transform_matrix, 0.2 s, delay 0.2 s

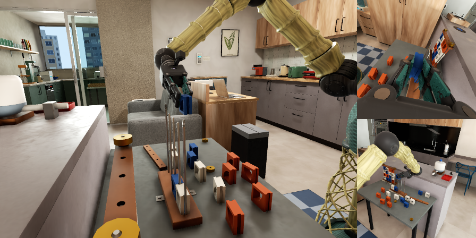R 808 -366 271, 28 83 -48, 95 -32 -1, 22. Base. Camera 1145 106 350, -54 -80 -24, -82 57 -3
matrix: 0.161 0.946 0.280 0.808 0.455 -0.323 0.830 -0.366 0.876 -0.006 -0.482 0.271; gripper: 0.022
base: 0.000 0.000 0.000

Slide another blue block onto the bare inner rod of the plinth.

matrix: 0.163 0.937 0.310 0.858 0.439 -0.350 0.827 -0.361 0.883 0.001 -0.469 0.280; gripper: 0.013
